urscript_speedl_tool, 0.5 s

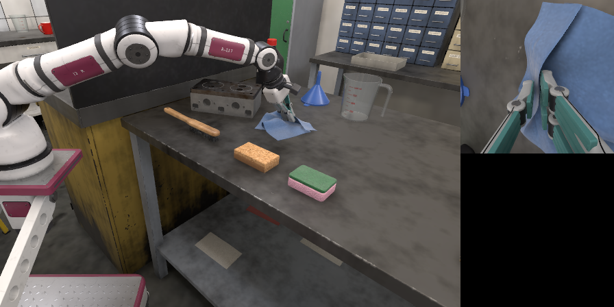R 210 391 936, 46 85 25, -57 50 -65, 8. Camera 1281, 1 50 86, 100 -1 0

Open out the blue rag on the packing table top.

speedl(in_tool([0.009, -0.047, -0.042, 0.00, 0.00, 0.00]), a=5)
rq_move(161)
